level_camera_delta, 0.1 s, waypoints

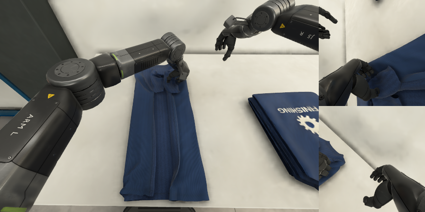R 274 310 543, -2 99 10, -15 -10 98, 57, tips 15 10 124, 21 83 126, 4 83 125, -13 83 122, -28 86 109. L 72 431 500, -34 91 23, -89 -24 -39, 44, tips 15 -17 124, 21 -76 126, 4 -76 126, -12 -78 121, -28 -79 109. Base. Head 0 43. Camera 468, 0 79 62, 100 0 0

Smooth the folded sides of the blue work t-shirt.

R500501500500500500501t500500500i500501499m500500500r500501499l500499500 L494502502500500500490t500496500i500506500m500506500r500505500l500504500 B500500500 E500505
